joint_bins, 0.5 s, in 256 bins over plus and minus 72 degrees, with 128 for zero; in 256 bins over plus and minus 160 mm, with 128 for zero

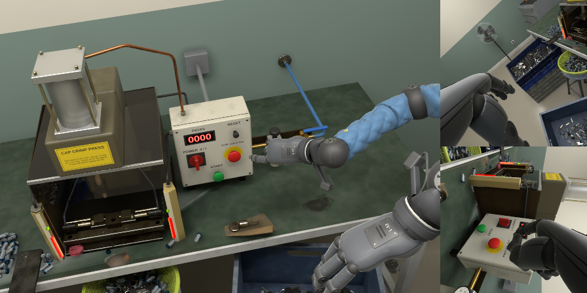R joints 28 56 -35 102 -7 -83 22, 511 -548 254, -4 -82 -56, 99 -11 9, 0, tips 35 77 94, 30 110 121, 6 40 65, -13 37 59. L joints 100 13 -77 92 62 -97 75, 527 -4 476, 0 0 -100, -100 0 0, 96, tips 17 13 122, 29 -106 123, 6 -107 125, -18 -107 121. Torso joints 475. Camera 757 366 1113, -8 -75 -66, -98 17 -8

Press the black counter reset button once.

136 115 112 102 89 127 127 0 128 128 128 128 128 128 128 128 128 128 128 128 128 128 128 128 128 128 128 255 128 128 128 128 128 128 128 128 128 128 128 128 128
